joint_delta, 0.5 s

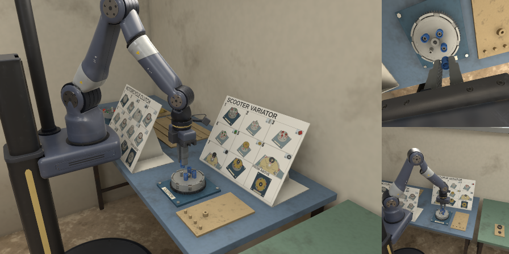R joints 54 39 99 -1 41 -52, 300 -328 133, -1 0 -100, -1 -100 0, 15. Torso joints 574. Base. Camera -159 -1182 639, 47 80 -37, 86 -51 -2

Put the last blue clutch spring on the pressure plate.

R458521540504442539494 B500500500
